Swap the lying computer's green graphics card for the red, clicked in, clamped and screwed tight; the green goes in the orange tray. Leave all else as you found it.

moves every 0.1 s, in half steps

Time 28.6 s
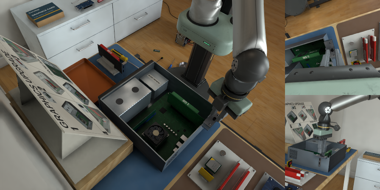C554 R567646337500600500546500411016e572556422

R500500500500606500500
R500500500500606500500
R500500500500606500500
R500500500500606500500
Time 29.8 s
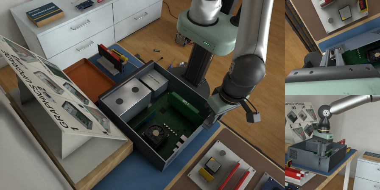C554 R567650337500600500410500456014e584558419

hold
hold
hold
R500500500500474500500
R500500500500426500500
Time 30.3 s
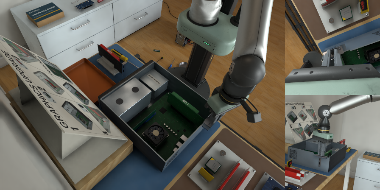C554 R567650337500600500414500449009e583558419

R500500500500394500500
R500500500498386499500
R500500500498384499500
R500500500500384500500
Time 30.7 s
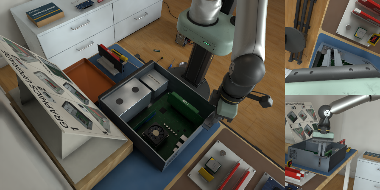C554 R567650337500600500481500402009e577557421

R500500500500384500500
R498500499500384500500
R498500499500384500500
R500500497500384500500e463506504
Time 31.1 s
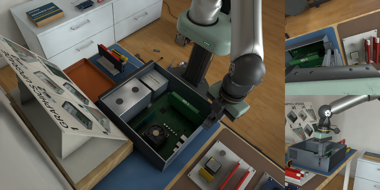C554 R567650337500600500564500423009e570558421

R500500497500384500500
R500500497500384500500
R500500497500384500500
R500500497498382499500
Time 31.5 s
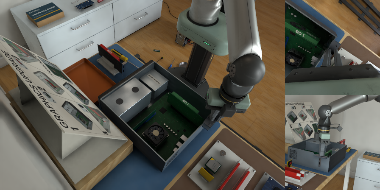C554 R567650337500600501600500501009e563559422

R500498497498382499500
R503498497498384499500
R503498497500404500500
R503498497500440500500
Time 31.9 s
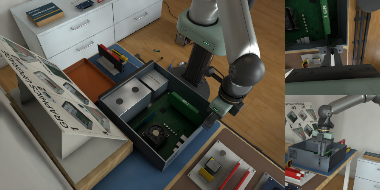C554 R566650337500600501566500575009e557561422

R503498497498472499510
R503498497498490499507
hold
hold
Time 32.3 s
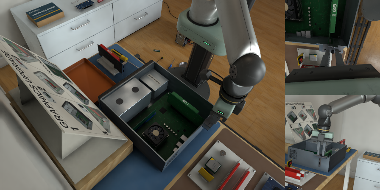C554 R567649337500600500556500583016e556562422

R499494502500526500500
R499478502500568500500
R502474501500596500500
R502488501500606500500
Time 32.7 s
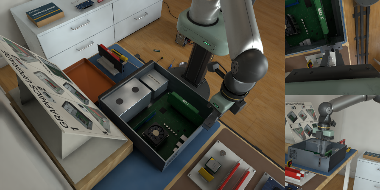C554 R567646337500600500586500551016e560559423

R500498500500606500500e521492499
R500500500500606500500
R498500499500606500500
R501500498500606500500
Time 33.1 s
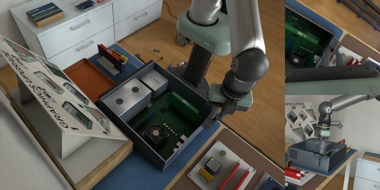C554 R567646337500600500596500473016e565557423

R500500500500606500500
R500500500500606500500
R500502500500606500500
R500500500500606500500
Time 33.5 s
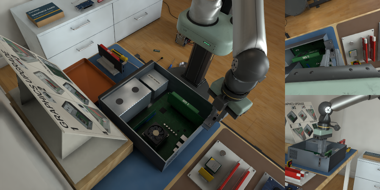C554 R567646337500600500546500411016e572556422

R502500501500606500500
R500500500500606500500
R500500500500606500500
R500500500500606500500
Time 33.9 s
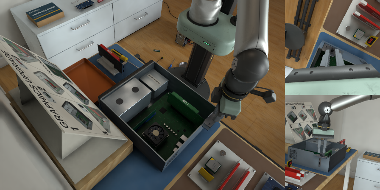C554 R567646337500600500467500406016e578556421

R500508500500606500500
R500522500500606500500
R500526500500582500500
R500514500500538500500
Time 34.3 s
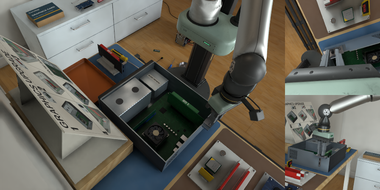C554 R567649337500600500412500453016e583558420

hold
hold
R500500500500500500500
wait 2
R500500500500500500484
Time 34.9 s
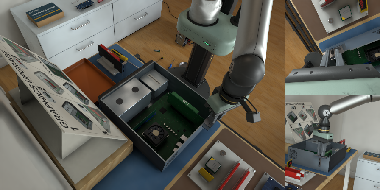C554 R567650337500600500410500456016e583558419

hold
hold
hold
R500500500499474502500
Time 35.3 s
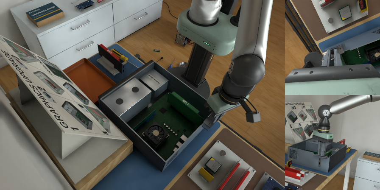C554 R567650337500600500411500454009e583558419

R500500500499428502500
R500498500500398500500e465498505
R500498500500390500500
R500498500500388500500
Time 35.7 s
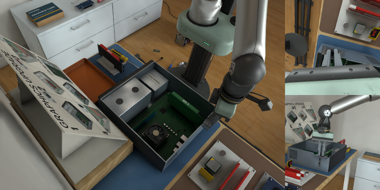C554 R567650337500600500467500406009e578557421

R500498500500386500500
R500498500500386500500
R500498500500388500500
R498498499500388500500
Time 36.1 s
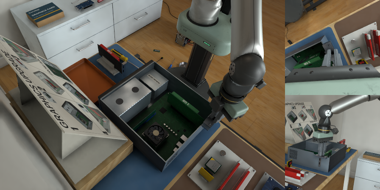C554 R567650337500600500541500409009e571557421

R498496499500388500500
R500496497500388500500
R500496497500388500500
R500496497500386500500
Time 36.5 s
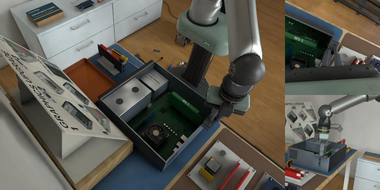C554 R567649337500600500598500483009e565559422

R500496497500386500500
R500496497500388500500
R501496498498388499500
R501496498498406499500
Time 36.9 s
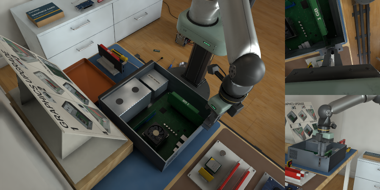C554 R566649337500600500578500562009e559561422

R501496498497442500500
R501500498500472500500e487506500
R500500500500490500500
R500502500500498500500
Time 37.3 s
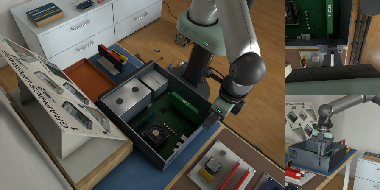C554 R567649337500600500564500576009e556561422

hold
hold
R500500500500500500510
R500500500500500500509
hold
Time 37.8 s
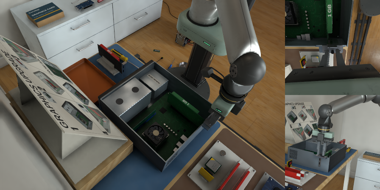C554 R567649337500600500564500577018e556561422

hold
R500498500
R500494500
R500488500500496503500
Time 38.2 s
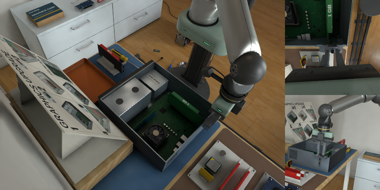C554 R567648337500600500564500576018e556561422

R500482503499488507500
R499482507499476514500
R498486512499462523500
R498492512500446534500
